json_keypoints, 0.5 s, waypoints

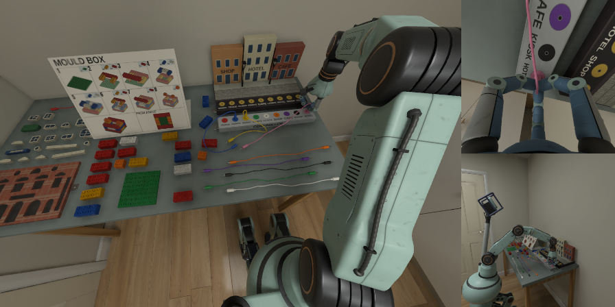R 529 -211 54, 0 -1 -100, 98 -19 0, 1, tips 0 -9 132, 5 4 132, -9 6 133. Base. Camera 48 203 553, 50 -6 -87, -12 -99 0
{"arm": {"points": [528.7, -210.1, 174.3, 518.8, -208.9, 54.3, 539.5, -212.9, 54.4], "thumb": [0.0, -8.8, 132.3], "index": [5.5, 3.5, 132.3], "middle": [-8.7, 5.6, 132.8]}, "base": [0.0, 0.0, 0.000]}

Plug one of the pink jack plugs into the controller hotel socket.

{"arm": {"points": [530.5, -212.3, 163.5, 512.2, -209.0, 43.6, 547.5, -215.7, 43.4], "thumb": [0.0, 10.1, 116.8], "index": [-16.8, -9.7, 107.6], "middle": [16.3, -9.7, 107.2]}, "base": [0.0, 0.1, 0.000]}
